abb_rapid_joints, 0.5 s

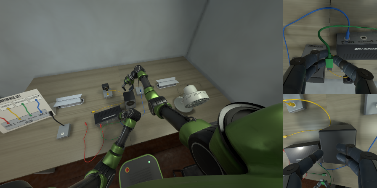R joints -3 45 54 54 -92 100, 721 -65 979, 1 25 -97, -2 -97 -25, 26, tips 0 -22 146, 12 21 146, -12 21 146. L joints -42 5 101 -52 -105 -56, 511 11 905, 52 -3 -85, 7 100 1, 9, tips 0 14 145, 12 -11 146, -12 -14 147. Torso joints 660. Base. Camera 107 -22 1660, 60 -18 -78, -28 -96 0
T_ROB_R: MoveAbsJ [-2.9,44.9,54.1,54.1,-91.6,99.7], vmax, fine, tool0;
T_ROB_R: g_MoveTo 26.2;
T_ROB_R: Set_thumb [0.0,-22.3,145.7];
T_ROB_R: Set_index [11.5,21.1,146.3];
T_ROB_R: Set_middle [-11.5,20.9,146.4];
T_ROB_L: MoveAbsJ [-41.8,5.5,101.4,-52.0,-105.5,-55.9], vmax, fine, tool0;
T_ROB_L: g_MoveTo 8.7;
T_ROB_L: Set_thumb [0.0,13.6,145.0];
T_ROB_L: Set_index [11.5,-10.6,146.4];
T_ROB_L: Set_middle [-11.5,-13.6,147.3];
Set_torso [660.0];
Set_base [0.0,0.0,0.0];

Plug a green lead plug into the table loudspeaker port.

T_ROB_R: MoveAbsJ [-2.9,44.9,54.2,54.1,-91.7,99.7], vmax, fine, tool0;
T_ROB_R: g_MoveTo 26.5;
T_ROB_R: Set_thumb [0.0,-22.0,144.9];
T_ROB_R: Set_index [11.5,21.5,146.2];
T_ROB_R: Set_middle [-11.5,20.8,146.4];
T_ROB_L: MoveAbsJ [-40.0,18.8,76.3,-43.4,-101.6,-56.0], vmax, fine, tool0;
T_ROB_L: g_MoveTo 0.0;
T_ROB_L: Set_thumb [0.0,4.1,141.3];
T_ROB_L: Set_index [11.5,-3.7,143.8];
T_ROB_L: Set_middle [-11.5,-3.6,143.8];
Set_base [0.0,0.2,0.0];
